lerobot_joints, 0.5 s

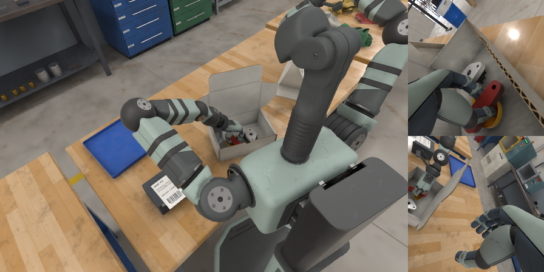R joints 170 38 27 76 60 -74 -106, 438 -308 364, -1 0 -100, 50 86 0, 44, tips 12 12 105, 18 68 105, 3 68 105, -11 68 102. L joints 120 22 54 121 18 -9 -81, 363 -28 29, 0 -1 -100, 3 100 -1, 20, tips 18 -21 105, 21 -54 105, 9 -53 105, -8 -36 47. Torso joints 616. Base. Camera -174 327 814, 60 -25 -76, -45 -89 -7
{"right_j1.pos": 169.8, "right_j2.pos": 38.2, "right_j3.pos": 27.3, "right_j4.pos": 75.9, "right_j5.pos": 59.8, "right_j6.pos": -73.9, "right_j7.pos": -106.1, "right_grip.pos": 54, "right_thumb_x.pos": 12.3, "right_thumb_y.pos": 11.6, "right_thumb_z.pos": 104.7, "right_index_x.pos": 17.9, "right_index_y.pos": 67.9, "right_index_z.pos": 105.0, "right_middle_x.pos": 3.2, "right_middle_y.pos": 68.0, "right_middle_z.pos": 104.8, "right_ring_x.pos": -10.7, "right_ring_y.pos": 68.2, "right_ring_z.pos": 101.7, "left_j1.pos": 120.2, "left_j2.pos": 22.2, "left_j3.pos": 53.9, "left_j4.pos": 120.9, "left_j5.pos": 18.3, "left_j6.pos": -8.6, "left_j7.pos": -81.3, "left_grip.pos": 25, "left_thumb_x.pos": 17.6, "left_thumb_y.pos": -20.8, "left_thumb_z.pos": 104.5, "left_index_x.pos": 21.2, "left_index_y.pos": -53.7, "left_index_z.pos": 105.0, "left_middle_x.pos": 9.2, "left_middle_y.pos": -53.1, "left_middle_z.pos": 105.1, "left_ring_x.pos": -8.4, "left_ring_y.pos": -36.0, "left_ring_z.pos": 46.8, "t1.pos": 616.4, "forward.pos": 0.0, "left.pos": 0.0, "turn_left.pos": 0.0}

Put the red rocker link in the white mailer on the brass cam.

{"right_j1.pos": 169.7, "right_j2.pos": 38.1, "right_j3.pos": 27.2, "right_j4.pos": 75.8, "right_j5.pos": 59.8, "right_j6.pos": -73.9, "right_j7.pos": -106.1, "right_grip.pos": 55, "right_thumb_x.pos": 12.4, "right_thumb_y.pos": 11.3, "right_thumb_z.pos": 104.7, "right_index_x.pos": 17.9, "right_index_y.pos": 68.1, "right_index_z.pos": 105.0, "right_middle_x.pos": 3.3, "right_middle_y.pos": 68.1, "right_middle_z.pos": 104.8, "right_ring_x.pos": -10.7, "right_ring_y.pos": 67.5, "right_ring_z.pos": 101.8, "left_j1.pos": 119.9, "left_j2.pos": 22.0, "left_j3.pos": 53.9, "left_j4.pos": 120.7, "left_j5.pos": 18.2, "left_j6.pos": -8.4, "left_j7.pos": -81.4, "left_grip.pos": 8, "left_thumb_x.pos": 18.5, "left_thumb_y.pos": -20.7, "left_thumb_z.pos": 104.5, "left_index_x.pos": 21.1, "left_index_y.pos": -52.6, "left_index_z.pos": 105.0, "left_middle_x.pos": 8.9, "left_middle_y.pos": -51.9, "left_middle_z.pos": 104.8, "left_ring_x.pos": -8.4, "left_ring_y.pos": -36.0, "left_ring_z.pos": 46.8, "t1.pos": 616.4, "forward.pos": -0.1, "left.pos": 0.0, "turn_left.pos": 0.0}
